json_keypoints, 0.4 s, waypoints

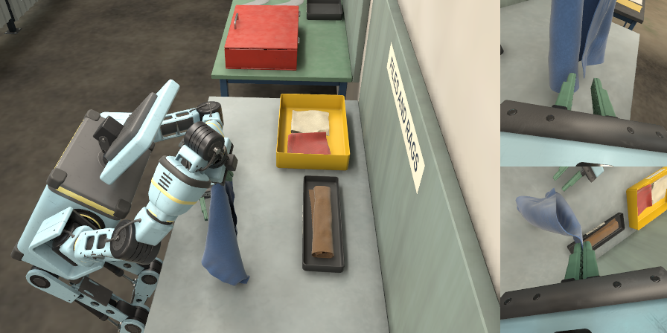R 534 -173 402, 16 43 -89, 13 88 45, 2. L 456 -81 146, 28 -87 -41, -95 -31 1, 26. Base. Camera 706 -1137 1276, -9 75 -65, 100 9 -3
{"right": {"points": [515.1, -224.9, 508.7, 532.9, -182.7, 397.3, 535.8, -163.4, 407.2]}, "left": {"points": [422.1, 23.0, 195.4, 434.2, -88.4, 146.7, 477.8, -74.0, 146.3]}, "base": [0.0, 0.0, 0.000]}

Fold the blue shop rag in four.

{"right": {"points": [515.2, -225.2, 508.7, 533.1, -182.1, 397.7, 535.8, -164.5, 406.8]}, "left": {"points": [428.9, 4.5, 187.1, 442.0, -106.3, 137.9, 482.7, -93.0, 137.6]}, "base": [0.0, -0.3, 0.000]}
